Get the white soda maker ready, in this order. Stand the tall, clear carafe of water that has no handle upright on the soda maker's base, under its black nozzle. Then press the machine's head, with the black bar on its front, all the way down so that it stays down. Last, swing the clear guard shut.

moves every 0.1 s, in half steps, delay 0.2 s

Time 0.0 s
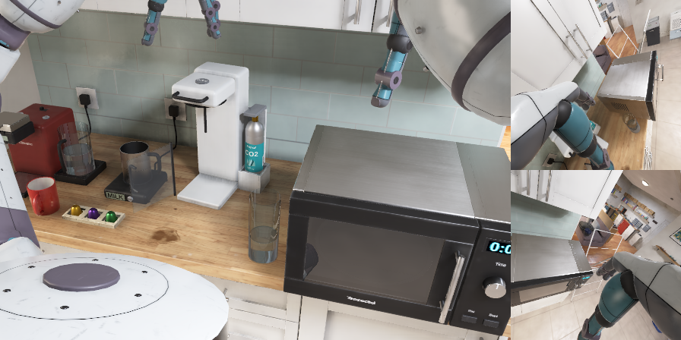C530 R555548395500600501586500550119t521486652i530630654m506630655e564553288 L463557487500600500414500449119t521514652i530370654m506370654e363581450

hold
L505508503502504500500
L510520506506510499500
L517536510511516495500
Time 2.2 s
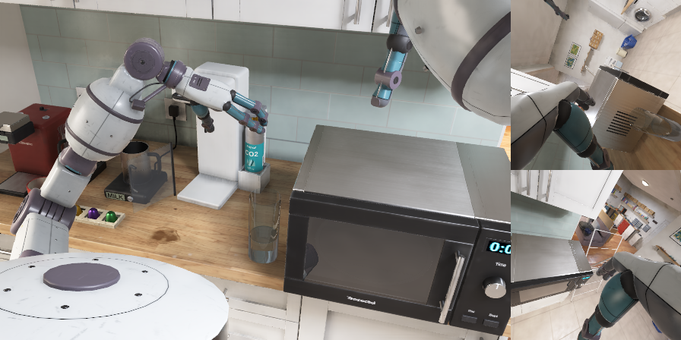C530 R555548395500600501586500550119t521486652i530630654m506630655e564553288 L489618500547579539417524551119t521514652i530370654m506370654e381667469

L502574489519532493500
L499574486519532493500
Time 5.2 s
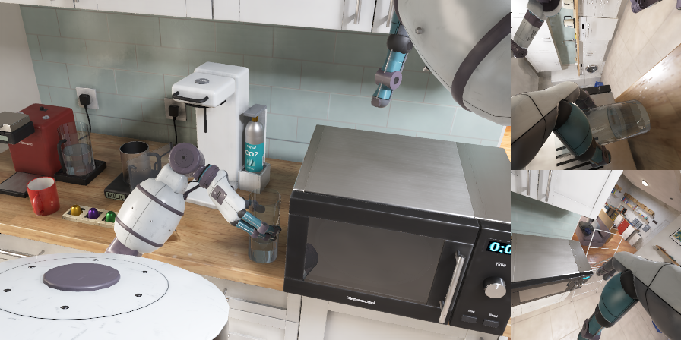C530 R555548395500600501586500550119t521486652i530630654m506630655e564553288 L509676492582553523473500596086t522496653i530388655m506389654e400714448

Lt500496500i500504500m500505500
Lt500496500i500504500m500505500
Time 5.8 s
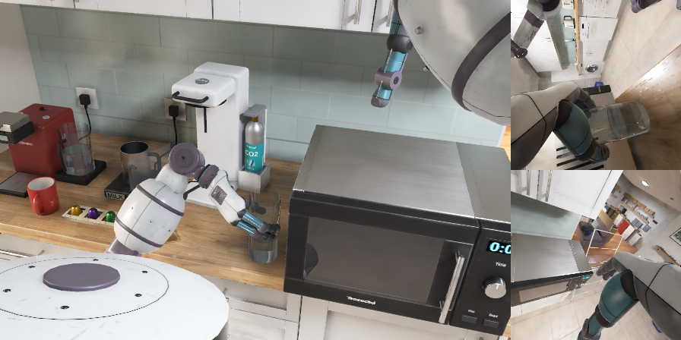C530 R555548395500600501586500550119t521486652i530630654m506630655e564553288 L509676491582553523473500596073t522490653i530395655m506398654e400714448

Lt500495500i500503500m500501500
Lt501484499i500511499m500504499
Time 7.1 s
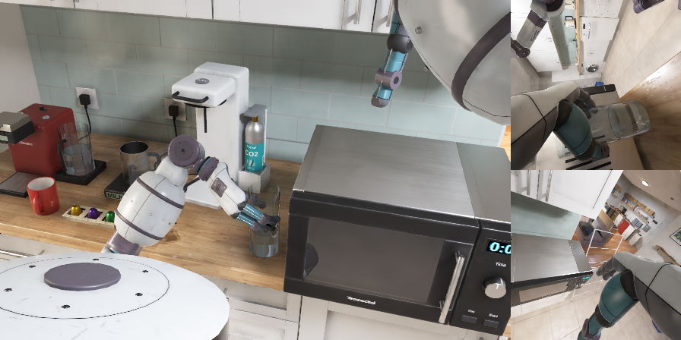C530 R555548395500600501586500550119t521486652i530630654m506630655e564553288 L509669492581553523473500596068t523487653i530396654m506401654e401710451

hold
L491498504500492500500
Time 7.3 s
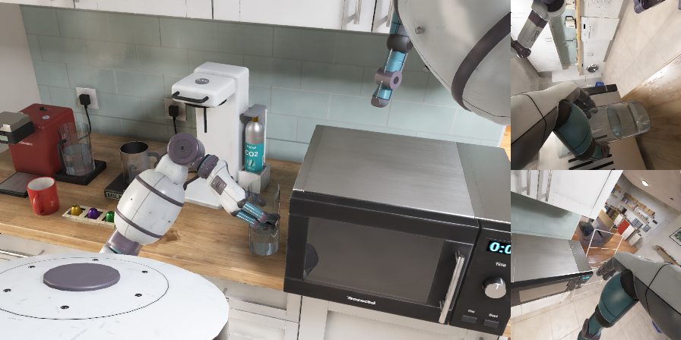C530 R555548395500600501586500550119t521486652i530630654m506630655e564553288 L508669492581553523473500596068t523487653i530396654m506401654e401710451

L480498511500484500500
L471496517500478500500
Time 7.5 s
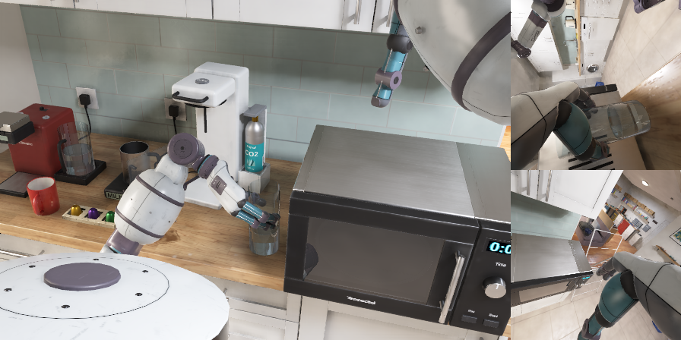C530 R555549395500600501586500550119t521486652i530630654m506630655e564553288 L508669492581553523473500596068t523487653i530396654m506401654e400711451

L467496524500474500500
L460498528500468500500
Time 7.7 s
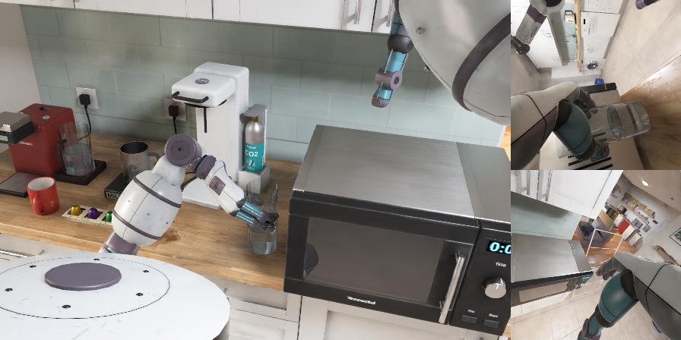C530 R555549395500600501586500550119t521486652i530630654m506630655e564553288 L506669494579553529466500594068t523487653i530396654m506401654e398712449

L456498531498464500500
L456498531498462500500
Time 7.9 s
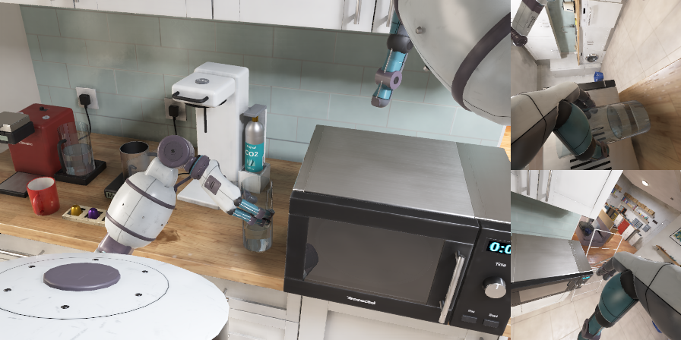C530 R555548395500600501586500550119t521486652i530630654m506630655e564553288 L502669497576553537456500590068t523487653i530396654m506401654e395713447

L457496533500462500500
L456496531500460500500e484518475
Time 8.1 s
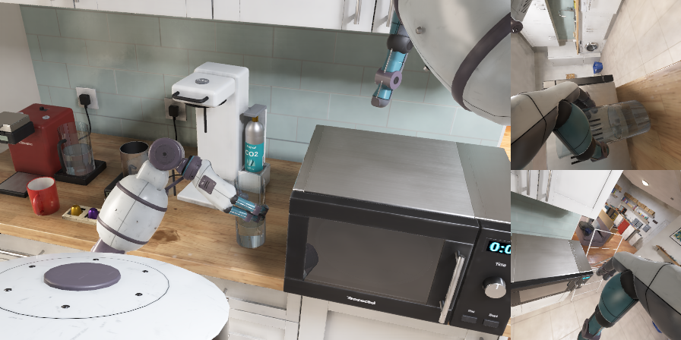C530 R555549395500600501586500550119t521486652i530630654m506630655e564553288 L497669501570554547444501583068t523487653i530396654m506401654e392715444

L456498531500460502500t498471496i500519498e489516478
L459498533500460502500
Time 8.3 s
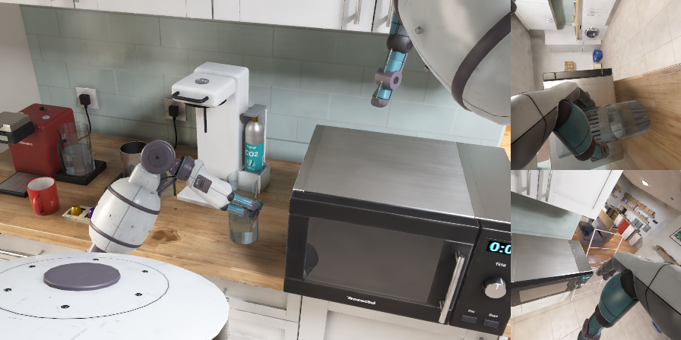C530 R555548395500600501586500550119t521486652i530630654m506630655e564553288 L492669505563554556433501574068t523487653i530396654m506401654e390717442

L460496532500460500500
L460498532500460500500
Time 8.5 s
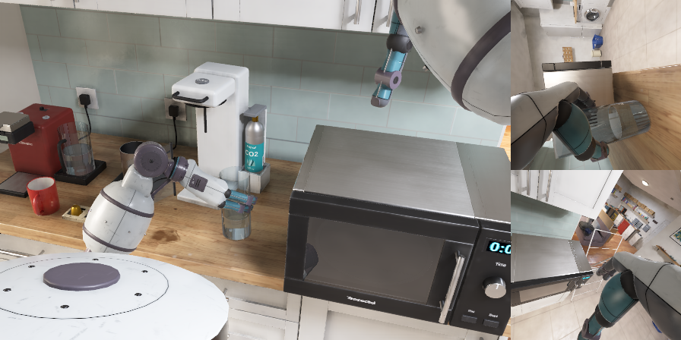C530 R555548395500600501586500550119t521486652i530630654m506630655e564553288 L487669509553554565423501563068t522487653i530396655m506401654e388718440

L460498532500462500500
L459498533498462500500
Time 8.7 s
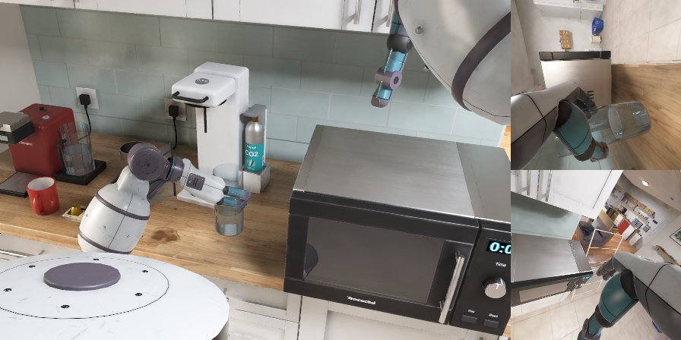C530 R555549395500600501586500550119t521486652i530630654m506630655e564553288 L483669513543554572414501551068t521487653i530396655m506401654e387719438

L460498532499460502500e501506494
L461496534500460502500
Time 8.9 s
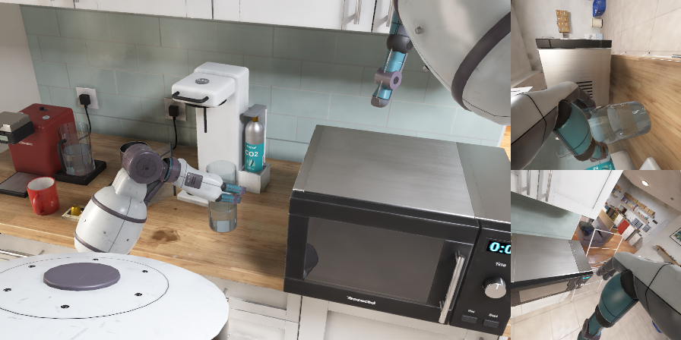C530 R555548395500600501586500550119t521486652i530630654m506630655e564553288 L478669518533555577408501539068t521487653i530397655m506401654e386720437

L461496536500460502500
L460498540500460502500
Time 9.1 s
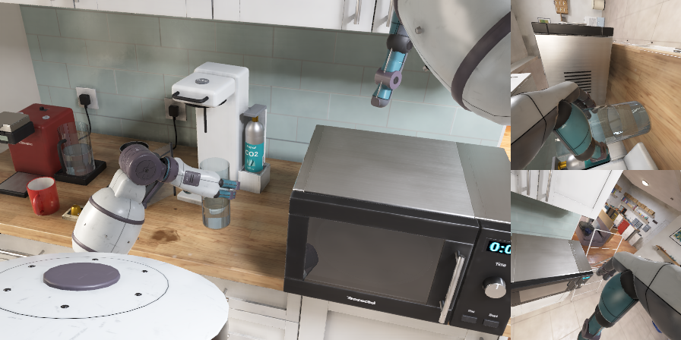C530 R555548395500600501586500550119t521486652i530630654m506630655e564553288 L474669520524555580404501528068t521487653i530397655m506401654e386720436

L462498546500462500500e510498508
L467496557500464500500e516494515
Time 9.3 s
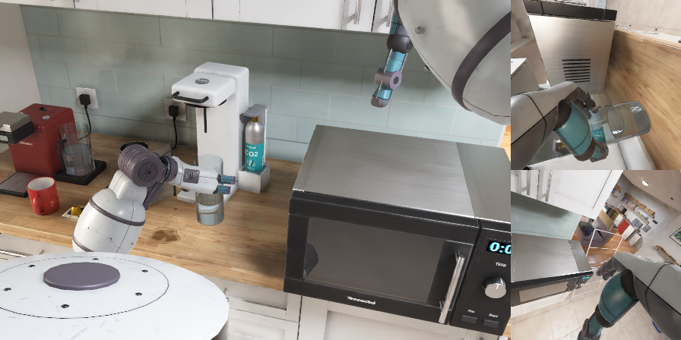C530 R555549395500600501586500550119t521486652i530630654m506630655e564553288 L468669526509556583401500510068t521487653i530397655m506401654e386720437

L473496568500468502500e516486525
L487496573500476502500
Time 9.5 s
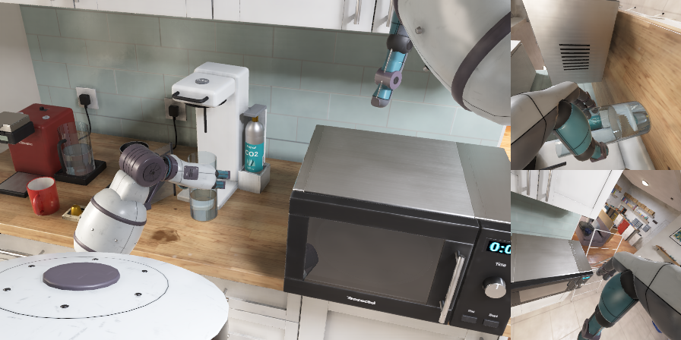C530 R555548395500600501586500550119t521486652i530630654m506630655e564553288 L463669531498556583400501496068t521487653i530397655m506401654e388720438

L499498574500486500500
L508496574500494500500
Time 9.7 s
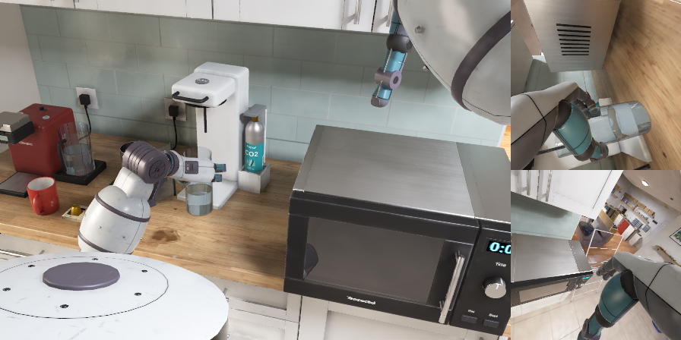C530 R555549395500600501586500550119t521486652i530630654m506630655e564553288 L460669539488556582401500485068t521487653i530397655m506401654e390717441

L513498573
L516496568
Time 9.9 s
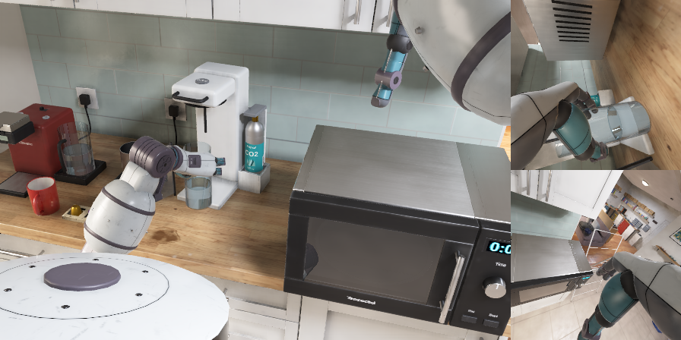C530 R555548395500600501586500550119t521486652i530630654m506630655e564553288 L460669547484556581402500481068t521487653i530397655m506401654e391714445

L517498562e519476528
L514498550
